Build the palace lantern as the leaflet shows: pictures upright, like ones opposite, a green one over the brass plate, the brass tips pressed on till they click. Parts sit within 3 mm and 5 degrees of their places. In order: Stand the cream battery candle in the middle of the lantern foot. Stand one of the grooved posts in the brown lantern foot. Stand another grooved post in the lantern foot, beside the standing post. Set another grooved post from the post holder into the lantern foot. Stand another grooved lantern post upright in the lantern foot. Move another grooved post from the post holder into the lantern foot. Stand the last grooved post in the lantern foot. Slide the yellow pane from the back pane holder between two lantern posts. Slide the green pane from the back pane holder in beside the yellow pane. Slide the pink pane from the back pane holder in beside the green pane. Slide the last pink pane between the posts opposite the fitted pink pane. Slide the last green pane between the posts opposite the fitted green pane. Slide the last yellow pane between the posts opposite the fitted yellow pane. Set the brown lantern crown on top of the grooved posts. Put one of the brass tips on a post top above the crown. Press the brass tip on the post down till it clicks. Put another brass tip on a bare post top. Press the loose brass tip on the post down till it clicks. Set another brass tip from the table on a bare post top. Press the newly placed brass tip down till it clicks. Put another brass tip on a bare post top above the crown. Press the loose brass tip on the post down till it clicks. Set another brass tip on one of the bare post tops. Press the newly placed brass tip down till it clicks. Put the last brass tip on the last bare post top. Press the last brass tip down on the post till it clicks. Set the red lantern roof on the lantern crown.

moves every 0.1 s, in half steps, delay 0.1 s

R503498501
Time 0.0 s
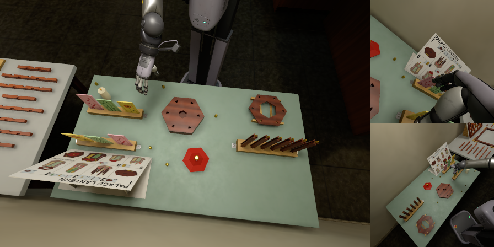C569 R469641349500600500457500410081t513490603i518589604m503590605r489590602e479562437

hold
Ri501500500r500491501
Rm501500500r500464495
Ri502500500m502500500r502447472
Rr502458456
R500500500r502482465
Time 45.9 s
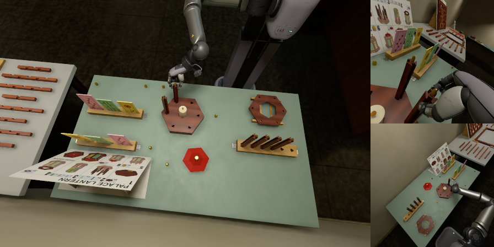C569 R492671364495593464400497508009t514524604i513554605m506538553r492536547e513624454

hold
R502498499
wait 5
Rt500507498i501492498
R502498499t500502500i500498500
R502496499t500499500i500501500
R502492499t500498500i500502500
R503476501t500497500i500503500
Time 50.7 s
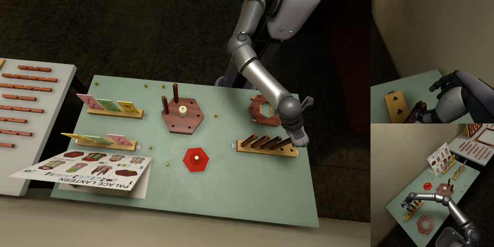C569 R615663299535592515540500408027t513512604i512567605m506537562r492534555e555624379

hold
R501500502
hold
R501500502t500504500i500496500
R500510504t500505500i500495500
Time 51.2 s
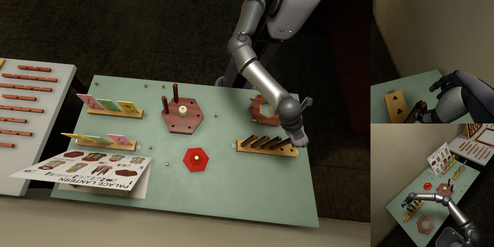C569 R614663299534593515540500409024t513514604i512565605m506537562r492534555e555624379

R502522506500498500500t500505500i500495500
R500538507t500504500i500495500
R502546506t500504500i500495500
R500546504t500504500i500495500
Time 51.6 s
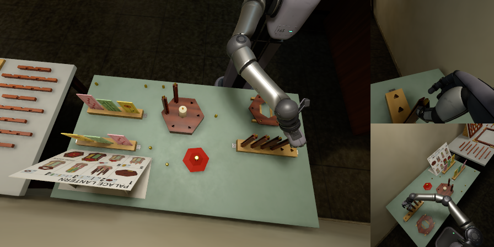C569 R614669300534593516541500409016t513519604i513558605m506537562r492534555e554626380

R502540503t500504500i500494500
R501526502t499504500i500494500
Rt500504500i501494500
Rt500500499i500498500
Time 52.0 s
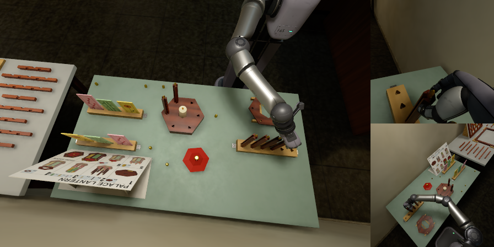C569 R614673300534593515541500409011t513522605i513553606m506537562r492534555e555629380

Rt501504499i501495498
Rt500509498i501491497m500500497r500500498
Rt501512497i502489496
Rr500500497
R503496501t501512497m500500497
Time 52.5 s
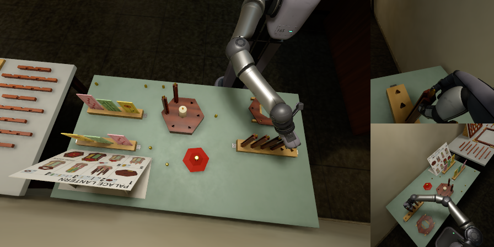C569 R614673300534593515541500409009t513523604i513552605m506537559r492534553e555629380

R503482501r500500498
R503466501t501511497i501489497m500500497r500500498e498492501
R502450503500502500500
R502442511500506500500m500500498r500500498
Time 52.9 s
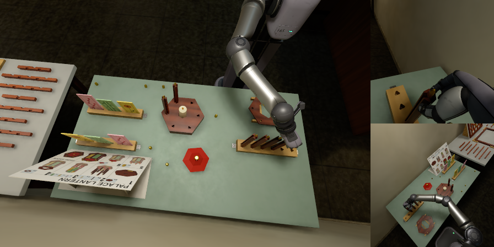C569 R614669299534593515541500409009t513523604i513552605m506537556r492534550e555627380

R501446539500514500500
R494458568499524503500m500500498r500501498
R457474577500530500500
R414484566500536500500e401480568
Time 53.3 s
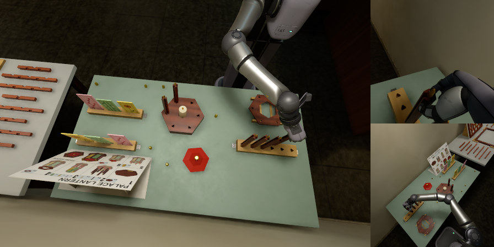C569 R613663307535593511532500405009t513523604i513552605m506537554r492535548e545621384

R378490547502538499500m500501498r500501499
R362492533502538499500
R356492527500538500500
R355492526500540500500e429498583
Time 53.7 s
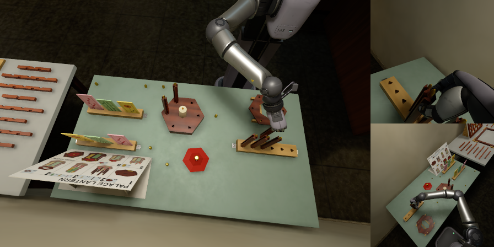C569 R593662313537593504511500401010t513523604i513552605m506538552r492536548e531619396

R355492526500540500500
R355492526500540500500
R354492524501538502500
R354492524501538502500
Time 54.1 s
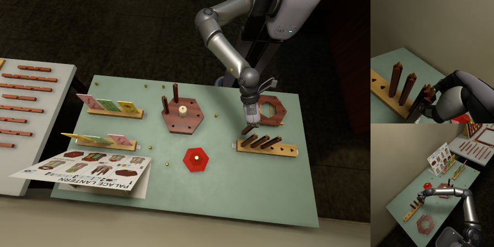C569 R567660317537593495487500401010t513523604i513552605m506538552r492536548e522619409

R354492524500538500500
R355492526500540500500
R355492526500540500500e474508564
R355492526501540502500
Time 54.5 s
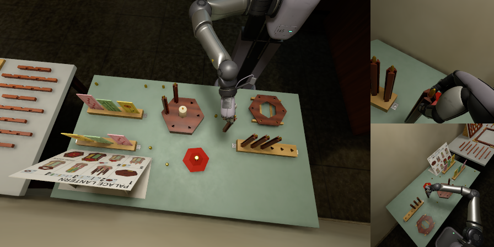C569 R544659320536593487466500406010t513523604i513552605m506538552r492536548e517619420

R354492524501540502500
R354492524500538500500
R354492524500536500500
R354492524500530500500
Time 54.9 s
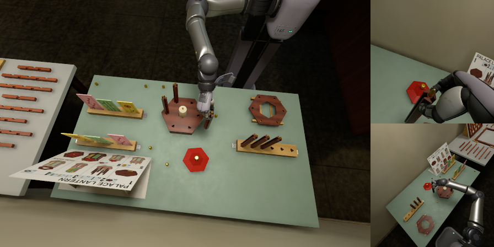C569 R520659323532593481448500415010t513523604i513552605m506538552r492536548e515620427

R356492523500522500500
R356492523
R362494521
R373498519
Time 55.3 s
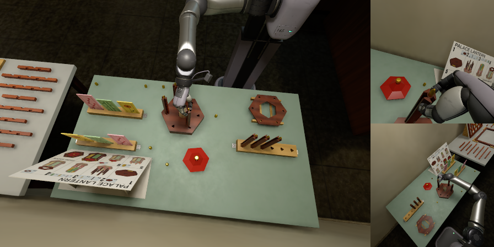C569 R498658327531592478442501419010t513523604i513552605m506538552r492536548e514620429

R405512515499500503500
R444526509
R475530506
R492524503
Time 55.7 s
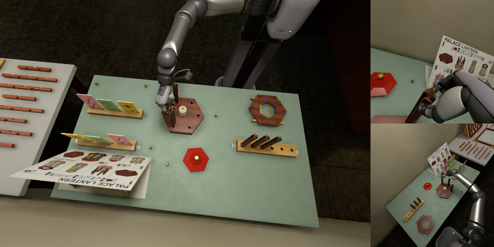C569 R488661328531593478442500419010t513523604i513552605m506538552r492536548e515620427

R499516503
R503510501
hold
R503502501
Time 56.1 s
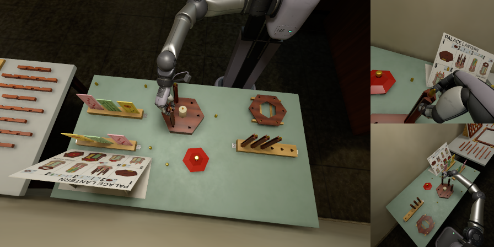C569 R488663328530593478442500419010t513523604i513552605m506538552r492536548e515621427

hold
hold
hold
R503502501
R503504498498502501500
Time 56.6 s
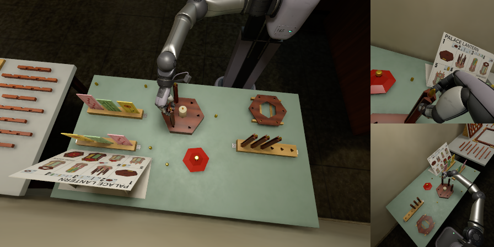C569 R488664328530593478442500419010t513523604i513552605m506538552r492536548e515621427

R503508498498504501500
R505508497
R504510500498504501500
R503512501
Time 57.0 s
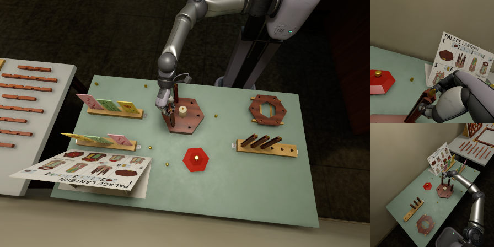C569 R488665328530593477441499419010t513523604i513552605m506538552r492536548e515621427

R501514502
R501514502
R501514502
R503512501
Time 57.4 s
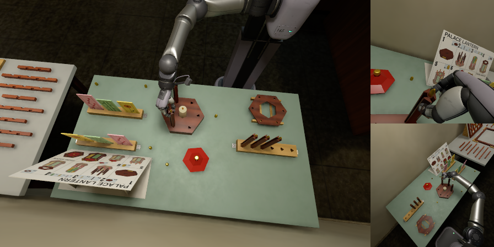C569 R488668328529593476440499420010t513523604i513552605m506538552r492536548e515622427

R503512501
R501514502
R501514502
R501514502499500498500
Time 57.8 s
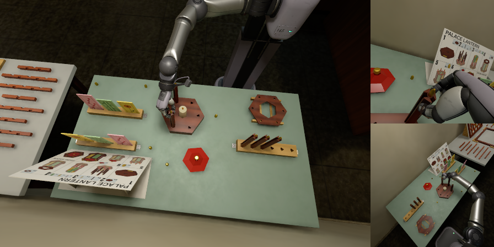C569 R488670328529593476440499420010t513523604i513552605m506538552r492536548e515622427

R501510502
hold
hold
hold
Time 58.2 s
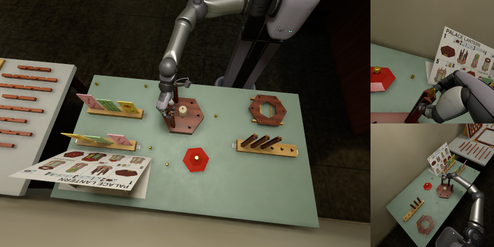C569 R488671328530592476440499420009t513523604i513552605m506538552r492536548e515622427

Rt501510498r500501499
Rt500505499i501495498r500500499
R503500501t499500500i500501500r500499500
R503498501t500499500i500502500r500499501
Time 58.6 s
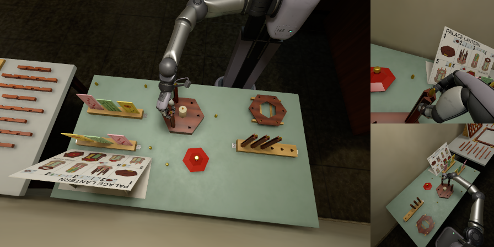C569 R488672328530592476440499420011t513522604i513554605m506538552r492535547e515622427

R503492501t500497500i500502500r500500501
R503476501t500496500i500503500
R503456501t500491500i500510500m500499503r500500502
R504434500500496500500t500491500i500512500m500499505r500499504e497494502
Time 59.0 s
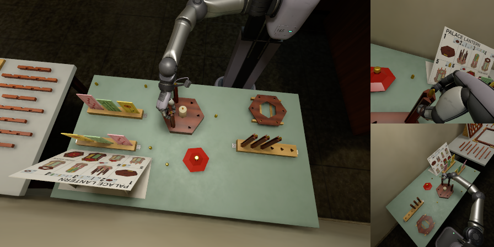C569 R488668328530592476440499420021t513516604i513561606m506538554r492535549e515622427

R513424499500492500500t500494500i500508500r500498505e498494501
R547434489500480500500m499500505r500499504
R586454479500470500500i500501500m499500505r500499504
R621476470501460502500
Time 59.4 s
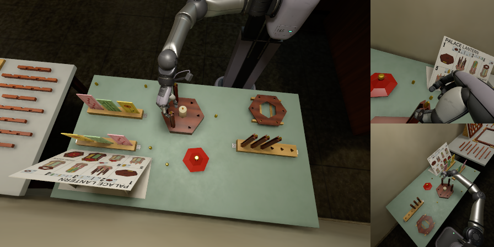C569 R493659327532592478447499415027t513512604i513566606m505537560r492534554e515621427

R638488467501456502500
R646496464501452502500m500499501
R648500465500452500500
R648502465502452499500m500500501
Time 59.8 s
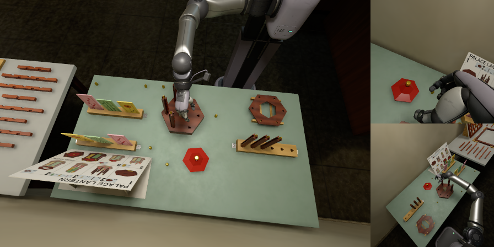C569 R514658321535593487469499405027t513512604i513567606m505536562r492533555e516620423

R648500465502452499500e517506449
R650500464502452499500
R651502465500452500500
R651502465500454500500
